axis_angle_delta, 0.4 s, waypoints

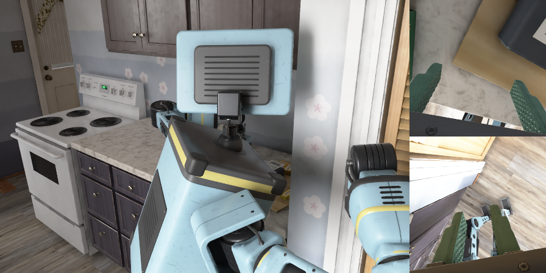R 323 -278 277, 21 20 -96, -17 -96 -24, 29. L 268 494 127, 1 0 -100, 68 -73 1, 83. Base. Camera -158 -854 765, 19 92 -35, 98 -22 -3

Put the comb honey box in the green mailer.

right position: 0.0 0.0 0.0; rotation: 0.25 0.93 -0.28 0.1
left position: 16.0 2.7 -0.1; rotation: -0.22 -0.23 0.95 1.3
base: 0.0 0.0 0.0
